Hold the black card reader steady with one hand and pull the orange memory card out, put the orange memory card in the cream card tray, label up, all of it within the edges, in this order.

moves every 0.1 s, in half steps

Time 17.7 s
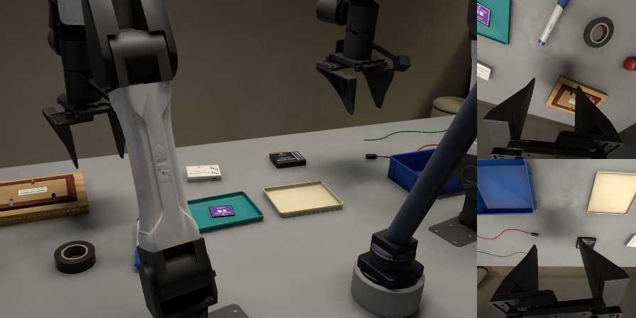C525 R567588504500600498415499447075 L443596453502600500415501448075

R500500500500500500482 L500500500500500500460
R496502505503500501500 L506504506501500497460
R486506512504502500500 L515510519504498495460
R478510519507504501500 L530518529508496489460
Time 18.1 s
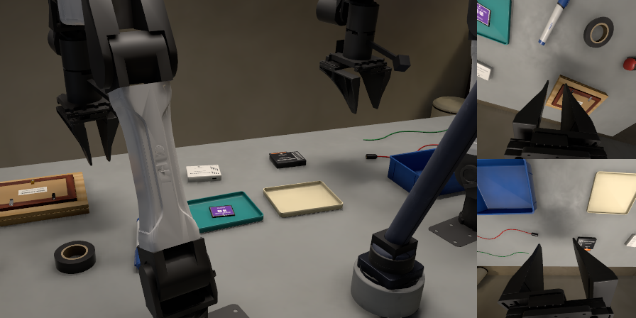C525 R567588504500600498415499447057 L443596453502600500415502448017

R469514527510506501500 L548526540508496482472
R458520535514508504500 L570534555511494475500
R445524545516510505500 L592538570515494469500
R435526552520512507500 L613542583520492461500
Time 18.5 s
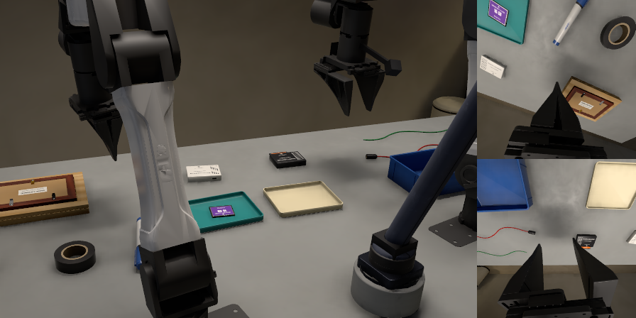C525 R563591506499600501414500449057 L451598459509599506416511448000

R428528556524514510500 L631538599524490457500
R422532557525516509500 L643532608526488453500
R418534558526516510500 L651528615530488451500
R414536560526518510500 L652528616532486450500
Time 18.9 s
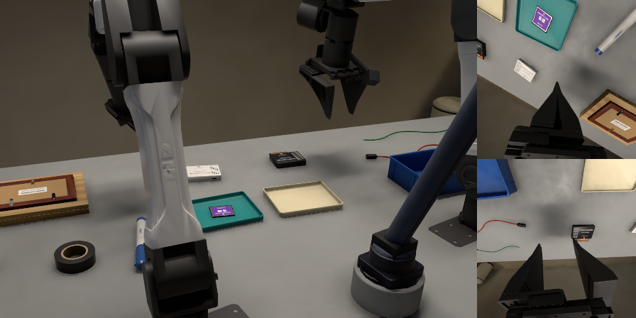C525 R555595512497600509412501453057 L468601472525595518420531449000

R413538562527518512500 L652532616531486448500
R413538562527518512500 L648534617531486448500
R414538564527518512500 L646534618531486448500
R413540562527518512500 L643534617533486449500
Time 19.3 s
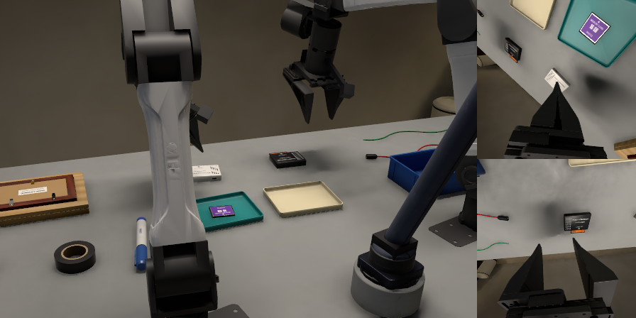C525 R545600518494598518409502459057 L487604485542585531430552451000

R413542558527518512500 L641534613533486449500
R422548548524518510500 L637532609532486450500
R434558537522518506500 L631530608531488453500
R444562531519518505500 L621528602530490456500
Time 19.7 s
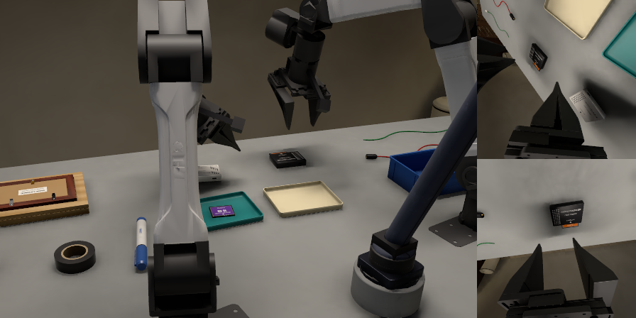C525 R536606523492596526407502464057 L505609497555571543443570457000

R452560529519516505500 L608528591528490459500
R462558526516514505500 L592528574523492464500
R472554520513512502500 L577528560519494469500
R477548515510510501500 L559526545515496473500
